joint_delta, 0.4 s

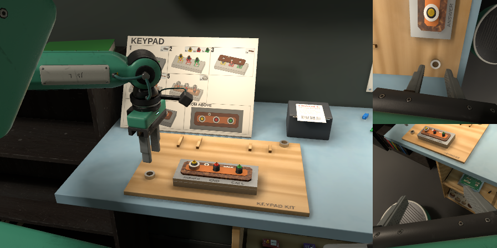R joints 0 61 40 143 -77 89 3, 374 -319 184, 49 55 -68, 72 -69 -4, 110. L joints 104 26 -102 88 -78 84 -32, 635 98 85, 1 0 -100, -100 3 -1, 40. Torso joints 530. Camera 0 -205 523, 84 28 -46, 30 -95 -3

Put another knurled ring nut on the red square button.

L492511485513491482658500
